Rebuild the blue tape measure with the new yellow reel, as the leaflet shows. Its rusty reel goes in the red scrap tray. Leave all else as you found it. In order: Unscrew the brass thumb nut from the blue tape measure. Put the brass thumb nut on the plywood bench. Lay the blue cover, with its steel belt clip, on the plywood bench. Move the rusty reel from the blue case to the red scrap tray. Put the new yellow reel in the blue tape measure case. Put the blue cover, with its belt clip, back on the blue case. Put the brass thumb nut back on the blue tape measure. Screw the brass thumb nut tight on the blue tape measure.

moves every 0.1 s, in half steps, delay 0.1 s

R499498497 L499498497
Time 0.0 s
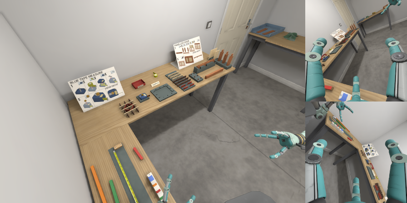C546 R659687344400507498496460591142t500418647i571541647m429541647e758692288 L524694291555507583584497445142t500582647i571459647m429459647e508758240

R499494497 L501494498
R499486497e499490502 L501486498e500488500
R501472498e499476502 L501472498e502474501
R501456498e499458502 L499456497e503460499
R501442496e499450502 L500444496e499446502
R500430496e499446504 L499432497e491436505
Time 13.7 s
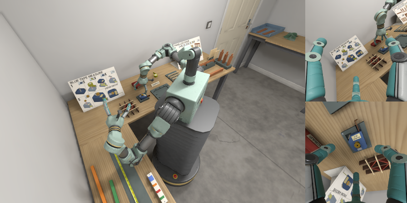C546 R470716497483599502460495409098t500439647i548528647m452527647e532642540 L442652385483507598598497517142t500582647i571459647m429459647e465716337

R503528499496526488500t500508500i490494500m510494500
R503528499496526488500t500508500i490494500m510494500
R503528499497526486500t500509500i489494500m511494500
R503528499497526486500t500511500i489494500m511494500
R503532499497524486500t500512500i489494500m511494500
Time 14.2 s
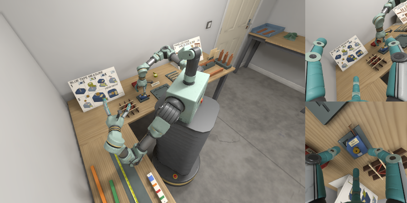C546 R470722497492600501443497418068t500451647i533519647m467519647e529646538 L442652385483507598598497517142t500582647i571459647m429459647e465716337

R504534501498520489500t500512500i489494500m511494500
R504532501498514492500t500512500i495497500m505497500
R503526502t500513500i495497500m505497500
R503516499t500513500
R503508499t500502499i494497498m506497498
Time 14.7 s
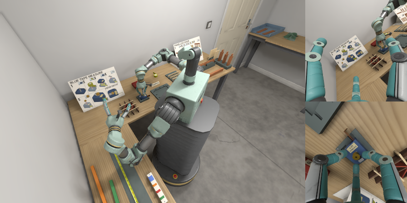C546 R471728497500600500433500426037t500470647i521512647m479512647e526651536 L442652385483507598598497517142t500582647i571459647m429459647e465716337

Rt500505498i490494496m510494496
Rt500503499i497498499m503498499
Rt500509498i494497497m506497497
Rt500511496i491495495m509495495
Rt500502501i499500502m501500502
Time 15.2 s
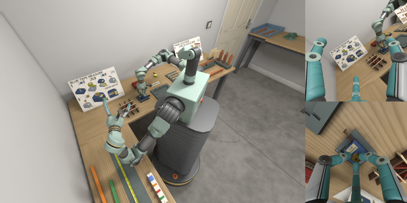C546 R471730496500600500433500426019t500479645i514508645m486508645e526652536 L442652385483507598598497517142t500582647i571459647m429459647e465716337

R502498501t500500502m495503503
Rt500498503i509505504m494503503
R503502502t500502501
R502504501499476502500t500500501i503502502m500499500
R503504499500430500500t500503498i496497499m507496497
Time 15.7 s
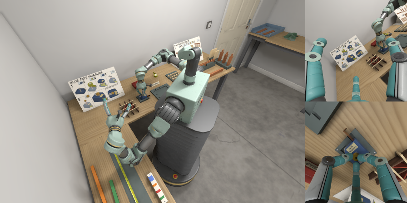C546 R470729497500600500433500426017t500483646i512507644m484509646e526652536 L442652385483507598598497517142t500582647i571459647m429459647e465716337

R503500499500388500500t500508496i486492494m514492493
R503498499500364500500t500507496i489493495m510494495
R503500502500354500500t500502499i495496498m503499499e490470493
R503502502500352500500t500499501i496496498m504499499
R502502504500350500500t500501500i495496497m506499498
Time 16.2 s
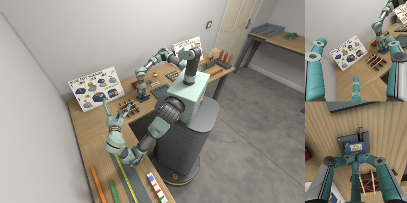C546 R470730496500600500495500400008t500488644i509507645m489504644e524648536 L442652385483507598598497517142t500582647i571459647m429459647e465716337

R503502502500350500500i494495496
R503502502500348500500t500502499i493495496m507498497
R502502501500348500500t500503499i492494495m508497496
R502502501500348500500t500504498i491493494m510496495
R502502501500350500500t500505498i490493494
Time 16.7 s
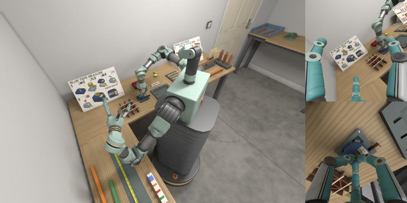C546 R471730497500600500584500446007t500488644i509507645m489504644e523642534 L442652385483507598598497517142t500582647i571459647m429459647e466716338

R502502501500350500500t500506497i489492493m512495494e487474487
R503502499500350500500i488491492m513495493
R503502499500348500500t500507496i487491491m514494492
R501502498500348500500t500508496i486490491
R503502499498348499500i485490490m515493491
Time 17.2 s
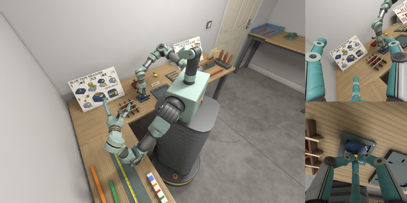C546 R470730497500600500589500545007t500488644i509507645m489504644e521637532 L442653385483507598598497517142t500582647i571459647m429459647e466716337

R504502498498350499500
R504502498500350500500
R504502498500348500500
R504502498500348500500
R507502497500348500500
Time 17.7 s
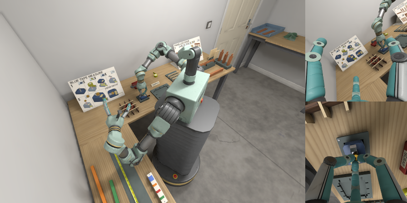C546 R470730497500600501506499600007t500488644i509507645m489504644e520633530 L442652385483507598598497517142t500582647i571459647m429459647e466716337

R507502497500350500500
R507502497500350500500e498504499
R506500499501350498500
R507498500499348497500
R507498500499374497500
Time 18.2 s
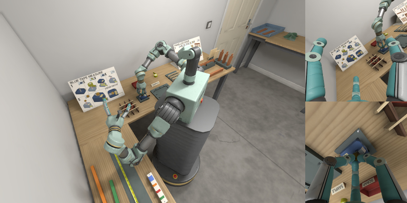C546 R470730497499600501411499546007t500488644i509507645m489504644e519631529 L442653385483507598598497517142t500582647i571459647m429459647e465716337

R507498500498418499500
R506498502
R506498502500486500500
hold
hold
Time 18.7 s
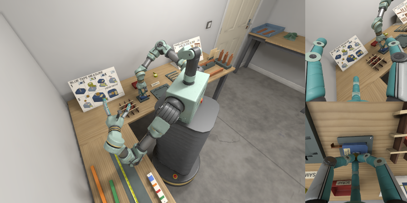C546 R470729497500600500400500501007t500488644i509507645m489504644e519630529 L442652385483507598598497517142t500582647i571459647m429459647e465716337

R504494501500518500500i486490490m515494491
R506492502500538500500t500504498i491493494m510497495
R504490501500574500500t500498501i501499499m502502500
R504490501500606500500t500493502i507503502m495506502
R503492499500628500500t500492502i509504502m494506502
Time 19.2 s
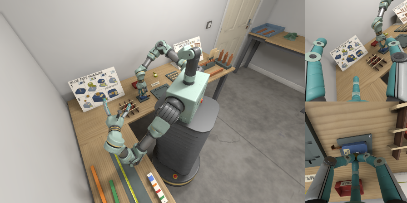C546 R470729497500600500402500518007t500488644i509506645m489504644e519630530 L442652385483507598598497517142t500582647i571459647m429459647e465716337

R503496499500638500500m493505502
R503498499500640500500i504502501m497502501
R503498499500642500500
R502498501500642500500
R504498501500642500500
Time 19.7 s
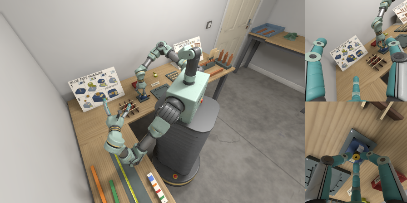C546 R470728497500600500455500589024t500480646i517510647m483510647e520633531 L442652385483507598598497517142t500582647i571459647m429459647e465716337

R503498502500642500500
R504498501500642500500
R503498499500642500500
R503498499500642500500
R503498499500642500500
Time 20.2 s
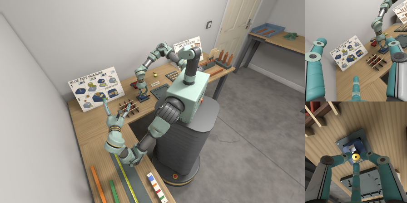C546 R470728497500600500550500587024t500480646i517510647m483510647e522637533 L442652385483507598598497517142t500582647i571459647m429459647e465716337

R502496501502642501500
R504498501500642500500
R503498502500642500500e504520505
R503498499500642500500
R503498499500642500500
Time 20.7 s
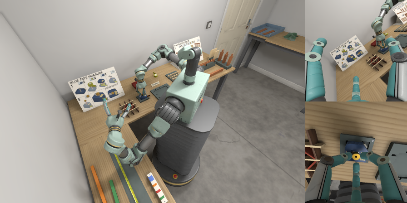C546 R470728497500600500600500506024t500480646i517510647m483510647e523642535 L442652385483507598598497517142t500582647i571459647m429459647e465716337

R503498499500640500500
R504498501500640500500
R503498502500642500500
R502500501500642500500
R502500501500642500500
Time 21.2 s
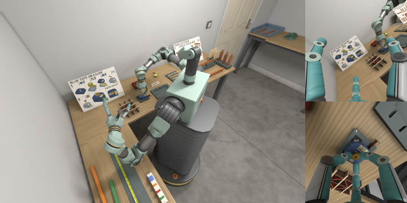C546 R470728497500600500552499415024t500480646i517510647m483510647e525648536 L442652385483507598598497517142t500582647i571459647m429459647e465716337

R503500499500642500500
R503500499500642500500
R503502499500642500500
R503502499500642500500
R503500502500634500500e504528501
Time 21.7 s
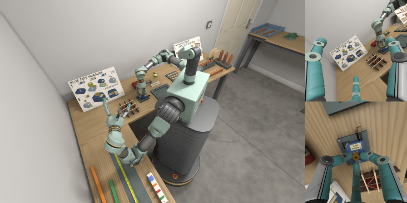C546 R470729497500600500467500406024t500480646i517510647m483510647e526654537 L442652385483507598598497517142t500582647i571459647m429459647e465716337

R504500501500598500500
R503498502500556500500
R503498499
hold
hold
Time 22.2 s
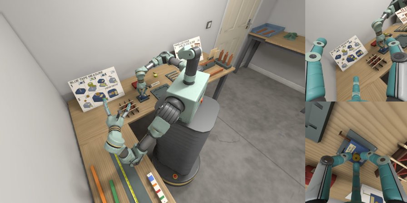C546 R470729497500600500418500443024t500480646i517510647m483510647e527657537 L442652385483507598598497517142t500582647i571459647m429459647e465716337

hold
R503500499t500505500i495497500m504497500
hold
R503502499m504497500
R502502501500492500500t500502499i496498498m504498498
R502502501500454500500t500505498i493496496m508496496
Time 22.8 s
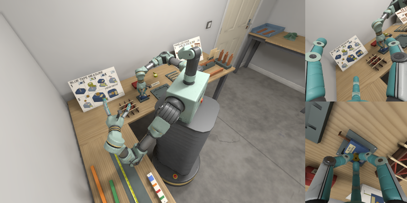C546 R470730497500600500418500443015t500485646i513508647m486508647e527658537 L442652385483507598598497517142t500582647i571459647m429459647e465716337

R502502501500410500500
R503500499500374500500m506497497
R504502501500358500500t500503499i495497498m505498498
R504502501500352500500t500503498i494496497m506497497
R503502502500352500500t500504498i493495496m507497496
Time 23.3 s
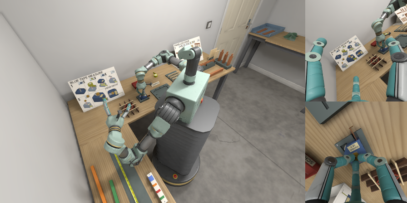C546 R470729496500600500462500407008t500488645i510507645m489505645e526654536 L442652385483507598598497517142t500582647i571459647m429459647e465716337

R503502502500350500500i492494495m508497496
R503502502500350500500t500505498i491494495m509496495
R503502502500350500500i490493494m511496494
R503502502500350500500t500506497i489492493m512495494
R503502502500350500500t500507496i488492492m513495493e488468490
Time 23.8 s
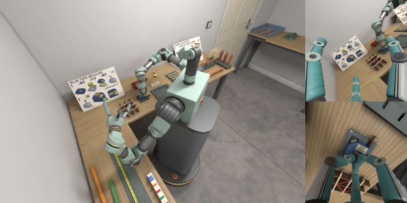C546 R470729496500600500560500420007t500489644i510507645m489504645e524648536 L442652385483507598598497517142t500582647i571459647m429459647e465716337

R502502501499350502500t500508496i487491492m514494492
R502502501500350500500
R502502501500350500500
R502502501500350500500
R503502499500350500500t500507496i488491492m513494493
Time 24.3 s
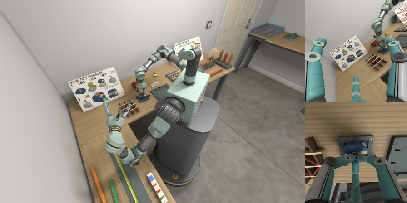C546 R470729497501600500599499510007t500489644i510507645m489504645e523641534 L442652385483507598598497517142t500582647i571459647m429459647e465716337

R503502499500350500500
R503502499500350500500i488492493m512495493
R503502499498350499500t500507497
R503502499498350499500
R504502498498350499500
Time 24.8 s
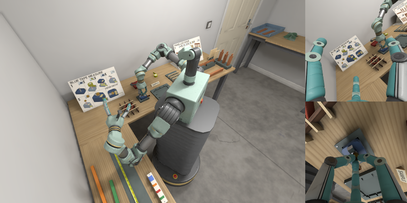C546 R470729497500600501542499591007t500489644i510507645m489504645e521637532 L442652385483507598598497517142t500582647i571459647m429459647e465716337

R504502498499350502500e491484492
R506502499499350502500t500506497i489492494m511495494
R506502499500350500500t500505497i490493494m511496494
R506502499500350500500t500504498i491493495m510496495
R506502499501348498500i492494495m509497496
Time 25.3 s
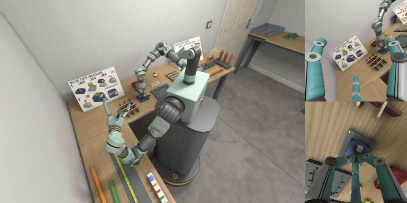C546 R470729497499600500444499583007t500489645i510507645m489504645e520633531 L442652385483507598598497517142t500582647i571459647m429459647e466716337

R506500499499350497500
R506498499501356498500t500503498i493494495m508497496
R506498499498396499500i493494496
R506498499500440500500m507498496
R504498501m508498496
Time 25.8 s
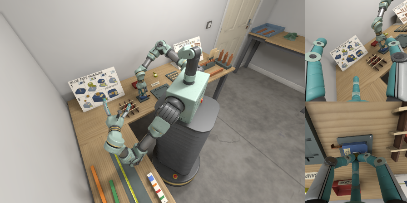C546 R470729497500600500400500499007t500489644i510507645m489504645e519630529 L442653385483507598598497517142t500582647i571459647m429459647e466716337

Rt500504498i492494495m509497495
hold
hold
R504494501500516500500i493494495m508497496
R504492501500538500500t500499500i498498498m503501498
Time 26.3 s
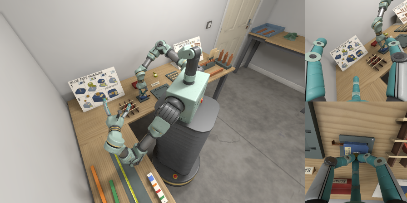C546 R470729497499600500401500489007t500489644i510507645m489504645e519630529 L442652385483507598598497517142t500582647i571459647m429459647e466716337

R504490501500574500500t500494502i505501501m496504501
R504490501500608500500t500492502i506503501m494505501
R503492499500630500500i507504502m493505502
R503496499500640500500i504502501m496503501e501512503
R502498501500644500500
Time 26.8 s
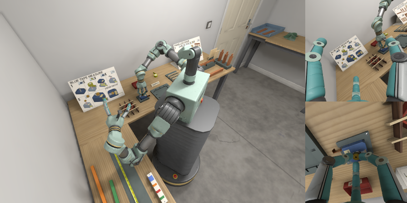C546 R470728497500600501408500539019t500482646i515509646m485509646e519631530 L442652385483507598598497517142t500582647i571459647m429459647e466716337

R502498501500644500500
R502498501499644502500
R504498501500644500500
R504498501500644500500
R504498501500646500500
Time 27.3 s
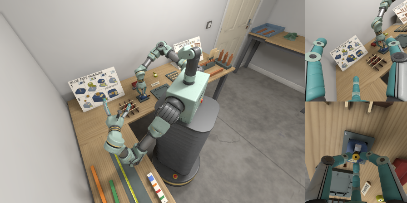C546 R470728497500600500483500599022t500481646i516509647m483510646e520633531 L442652385483507598598497517142t500582647i571459647m429459647e465716337

R502498501502646501500
R502498501502646501500e502514504
R503498499500644500500
R503498499500644500500
R503498499500644500500
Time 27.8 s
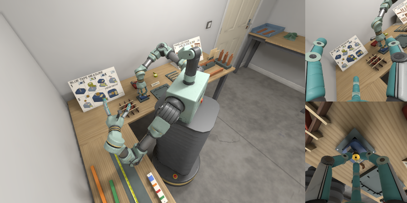C546 R470728497500600500575500567022t500481646i516509647m483510646e522637533 L442652385483507598598497517142t500582647i571459647m429459647e465716337

R502498501500644500500
R504498501500646500500
R504498501500646500500
R504498501502644501500
R503498499502644501500
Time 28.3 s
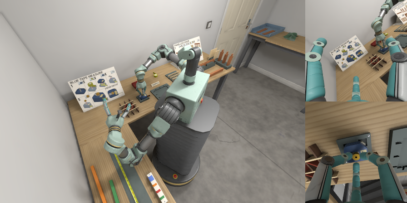C546 R470728497500600499596499473022t500481646i516509647m483510646e523641534 L442652385483507598598497517142t500582647i571459647m429459647e465716337

R503498499500644500500
R503498499500646500500
R503500502500646500500
R502500501500644500500
R502500501500644500500e503528502
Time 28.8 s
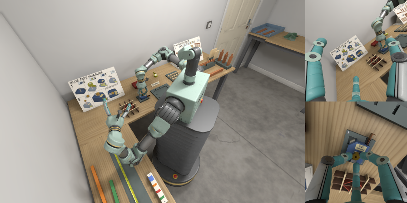C546 R470728497500600500528500404022t500481646i516509647m483510646e525648536 L442652385483507598598497517142t500582647i571459647m429459647e465716337

R503500499500644500500
R503500499500646500500
R504500501500638500500
R502500501500600500500
R503500502500556500500
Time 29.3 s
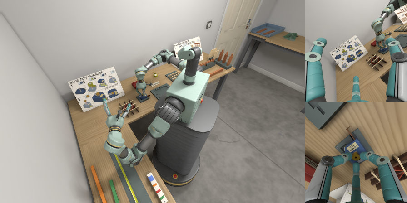C546 R470729497500600500435500424022t500481646i516509647m483510646e526654537 L442652385483507598598497517142t500582647i571459647m429459647e465716337

hold
R503498499
hold
hold
R503498499t500505500i496498500m504498500
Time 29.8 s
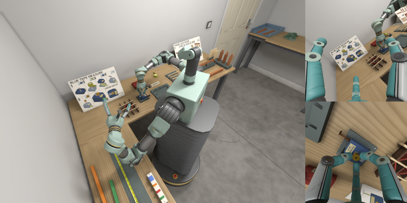C546 R470729497500600500418500443022t500481646i516509647m483510646e527656537 L442652385483507598598497517142t500582647i571459647m429459647e465716337

R503500499
Rm504498500
R503502499502494501500t500502499i496498498m503498499
R502502501502456501500t500505498i492496497m507496497
R502502501499410502500i493496497m506496497
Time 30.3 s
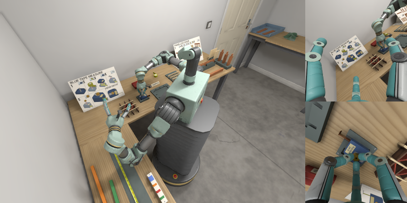C546 R470729497500600500419500441013t500486646i512507646m487508646e527656537 L442652385483507598598497517142t500582647i571459647m429459647e465716337

R502500501500376500500
R503502502500358500500t500503499i495496497m505498498
R503502502500354500500t500504498i494495496m506497497
R503502502500352500500i492495495m507497496
R503502502500352500500i493495496m506497497e490468493
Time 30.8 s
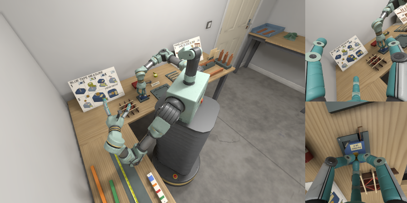C546 R470729496500600500492500400007t500489645i510507646m490506645e525651536 L442652385483507598598497517142t500582647i571459647m429459647e465716337

R503502502500350500500i494496496m505497497
R503502502500350500500t500503499i494496497
R502502501500350500500
R503502499500350500500
R503502499500350500500
